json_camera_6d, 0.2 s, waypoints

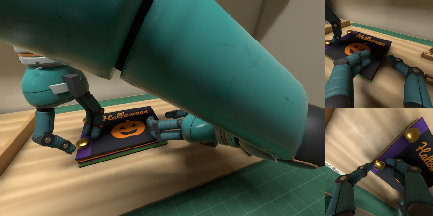R -166 61 269, 1 87 49, 38 -45 80, 31, tips 0 -24 145, 12 23 147, -12 24 147. L 0 28 329, -67 -1 75, 70 -35 62, 38, tips 0 28 146, 12 -27 147, -12 -27 147. Base. Head -19 30. Camera 245, 0 -87 -50
{"right": {"position": [-0.166, 0.061, 0.269], "rotation": [-0.924, -0.181, 0.337, 0.382, -0.454, 0.805], "gripper": 0.031, "thumb": [0.000, -0.024, 0.145], "index": [0.012, 0.023, 0.147], "middle": [-0.012, 0.024, 0.147]}, "left": {"position": [0.000, 0.028, 0.329], "rotation": [-0.253, -0.938, -0.237, 0.701, -0.347, 0.623], "gripper": 0.038, "thumb": [0.000, 0.028, 0.146], "index": [0.012, -0.027, 0.147], "middle": [-0.012, -0.027, 0.147]}, "base": [0.000, 0.000, 0.000], "head": [-0.324, 0.525]}

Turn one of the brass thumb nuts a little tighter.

{"right": {"position": [-0.166, 0.064, 0.272], "rotation": [-0.924, -0.181, 0.337, 0.382, -0.453, 0.805], "gripper": 0.031, "thumb": [0.000, -0.024, 0.145], "index": [0.012, 0.023, 0.147], "middle": [-0.012, 0.023, 0.147]}, "left": {"position": [-0.001, 0.032, 0.331], "rotation": [-0.261, -0.939, -0.223, 0.708, -0.343, 0.617], "gripper": 0.039, "thumb": [0.000, 0.028, 0.146], "index": [0.012, -0.027, 0.147], "middle": [-0.012, -0.031, 0.148]}, "base": [0.000, 0.000, 0.000], "head": [-0.319, 0.515]}
